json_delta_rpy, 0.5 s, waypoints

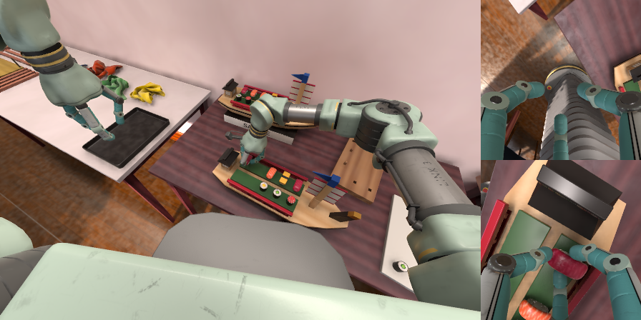R 502 42 104, -8 19 -98, 91 -38 -14, 25, tips 0 -20 146, 19 10 147, -18 9 147. L 372 385 358, 0 -1 -100, 92 -40 0, 46, tips 0 31 146, 27 -16 147, -27 -16 147. Base. Camera 99 13 663, 58 8 -81, 14 -99 0

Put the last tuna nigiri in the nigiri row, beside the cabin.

{"right": {"position": {"x": 1.2, "y": -0.6, "z": -14.8}, "rotation": {"roll": -0.1, "pitch": -0.1, "yaw": 0.0}, "grip": 0.07, "thumb": {"thumb_x": 0.0, "thumb_y": 2.2, "thumb_z": -0.5}, "index": {"index_x": -3.2, "index_y": -1.1, "index_z": -1.2}, "middle": {"middle_x": 3.0, "middle_y": -1.0, "middle_z": -1.0}}, "left": {"position": {"x": -0.1, "y": -0.3, "z": 0.2}, "thumb": {"thumb_x": 0.0, "thumb_y": -0.3, "thumb_z": 0.4}, "index": {"index_x": 0.1, "index_y": -0.1, "index_z": 0.0}, "middle": {"middle_x": -0.1, "middle_y": -0.1, "middle_z": -0.1}}, "base": {"forward": -0.1, "left": -0.1, "turn_left": 0.0}}
